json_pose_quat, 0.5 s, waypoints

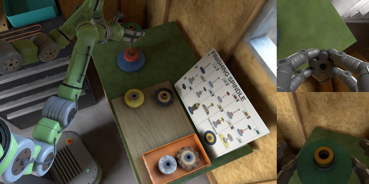R 700 100 282, 86 7 -50, 9 -100 1, 122, tips 18 -69 147, 18 69 147, -18 54 149, -18 -50 149. L 631 288 74, 0 0 -100, -57 82 0, 10, tips 18 13 146, 18 -13 146, -18 -22 147, -18 23 146. Base. Camera 284 -482 1073, 28 34 -90, 80 -60 2
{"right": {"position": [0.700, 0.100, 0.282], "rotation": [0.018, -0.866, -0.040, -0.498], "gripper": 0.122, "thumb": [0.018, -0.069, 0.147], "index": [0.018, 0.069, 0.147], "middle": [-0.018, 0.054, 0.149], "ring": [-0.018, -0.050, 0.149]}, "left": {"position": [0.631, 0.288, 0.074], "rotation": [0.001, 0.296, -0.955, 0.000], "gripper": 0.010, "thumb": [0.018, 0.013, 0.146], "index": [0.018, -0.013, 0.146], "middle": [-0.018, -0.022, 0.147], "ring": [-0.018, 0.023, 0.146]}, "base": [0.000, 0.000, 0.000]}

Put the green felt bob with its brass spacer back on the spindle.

{"right": {"position": [0.706, 0.113, 0.282], "rotation": [0.029, -0.864, -0.048, -0.500], "index": [0.018, 0.070, 0.147], "middle": [-0.018, 0.039, 0.150], "ring": [-0.018, -0.033, 0.149]}, "left": {"position": [0.631, 0.287, 0.075], "gripper": 0.000, "thumb": [0.018, 0.002, 0.141], "index": [0.019, 0.000, 0.140], "middle": [-0.017, 0.008, 0.133], "ring": [-0.017, -0.003, 0.136]}}
